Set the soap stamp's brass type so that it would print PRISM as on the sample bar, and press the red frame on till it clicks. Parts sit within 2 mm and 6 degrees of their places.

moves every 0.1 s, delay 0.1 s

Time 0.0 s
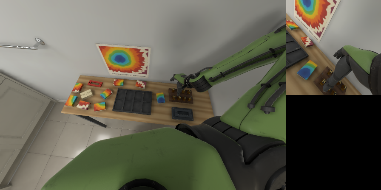C563 R554632332500600500481500598096t515488623i521606624m504606625r487607622e601523302 E489563

hold
Rm500498500
Ri498500500m500481499r500489501
Ri496500500m500456485r500458494
Ri495500500m502445462r502437467
Rm502459456r503449447
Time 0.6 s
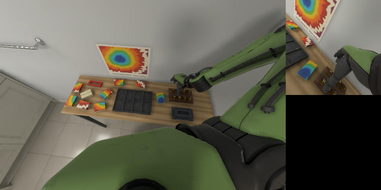C563 R554632332500600500481500598081t515488623i517606624m504562609r488563614e601523302 E489563

Ri498500500m502482469r502477457
Rr501496479
Rm500499493r500499493
Rt500501500i500499500r500500495
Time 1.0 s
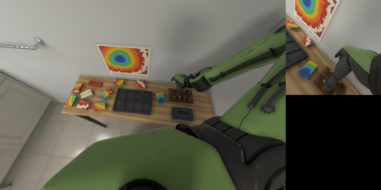C563 R554632332500600500481500598072t515488623i516605624m506544579r490540571e601523302 E489563

R496505503496498501500t500509501i500491501
R492512508490495502500t500513501i500488501r500501498
R489516511485493502500t500515501i500485501
R488515512483493502500t500513500i500486500
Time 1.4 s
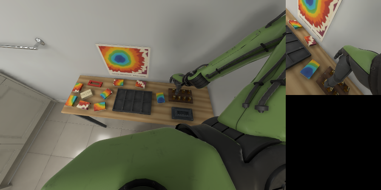C563 R552636334498600490476509597056t515498624i516595625m506543575r490540566e595521307 E489563

R491510508487495501500t500513500i500487500
Rt500514500i500488500
Rt500513500i500488500
Rt500510500i500489500
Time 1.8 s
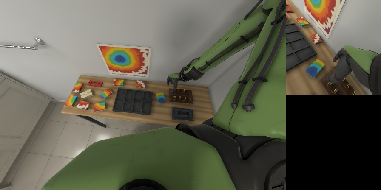C563 R549639335498597475470523593031t515515624i516578625m506543575r490540566e583519314 E489563

Rt500508500i500495500
Rt500502500i499497500
Rt500503500
Rt500505499i500492499m500500499
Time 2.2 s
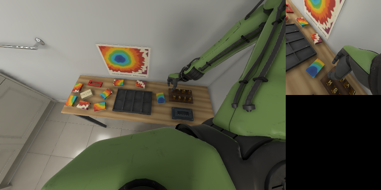C563 R549639335498597476470523593019t515523624i515570625m506543574r490540566e583519314 E489563

Rt500501500i500499500m500501500 B500500502
Rt501513497i502487497m500500498r500500498 B500500507
Rt500498500i500503500m500500501r501500500 B500500515
Rr500500501 B500500523
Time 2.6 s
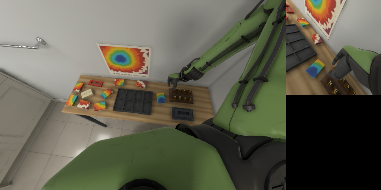C563 R549639336498597476470522593008t516530623i516563624m506543573r490540565e583519314 E489563

Rm500500501r500500501 B500500530
B500500537
R499500500 B500500544
B500500550
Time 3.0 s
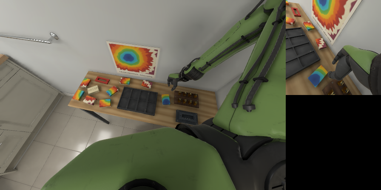C563 R549639336498597476470522593017t515524624i516569625m506543574r490540566e583519314 E489563

R499500501 B500500556
B500500561
B500500566
B500500570
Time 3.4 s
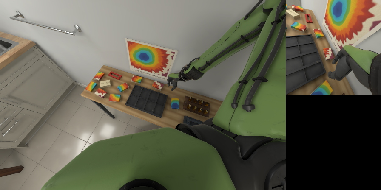C563 R549639336498597476470523593018t515524624i516569625m506543574r490540566e583519314 E489563

R499499500 B500500574
B500500578
B500500582
R499500499 B500500584
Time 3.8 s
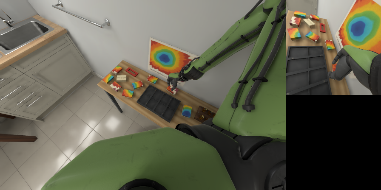C563 R549639336498597476470523593018t515524624i516569625m506543574r490540566e582519315 E489563

B500500585
B500500585
B500500585
B500500584
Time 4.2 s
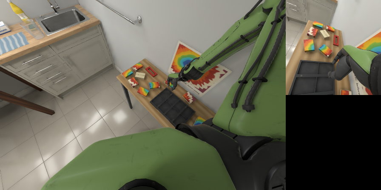C563 R549639336498597476470523593018t515524624i516569625m506543574r490540566e582519315 E489563

B500500583
B500500582
B500500580
B500500576
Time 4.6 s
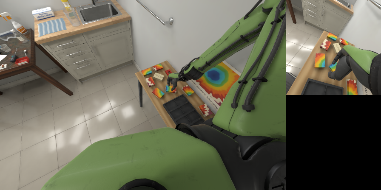C563 R549639336498597476470523593018t515524624i516569625m506543574r490540566e582519314 E489563

B500500572
B500500567
B500500562
B500500557
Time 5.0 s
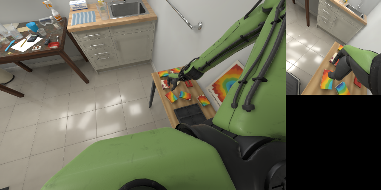C563 R549639336498597476470523593018t515524624i516569625m506543574r490540566e582519315 E489563

B500500551
R501500500 B500500545
B500500538
B500500531
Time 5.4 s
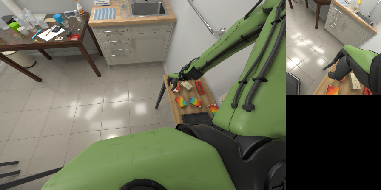C563 R549639336498597476470523593018t515524624i516569625m506543574r490540566e583519314 E489563

B500500524
B500500516
R501500499 B500500509
B503500503
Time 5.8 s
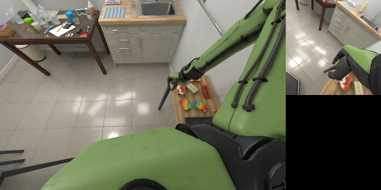C563 R549639336498597476470523593018t515524624i516569625m506543574r490540566e583519314 E489563

B511500500
B524500499
B538500500
R498502505499500500500 B549500500
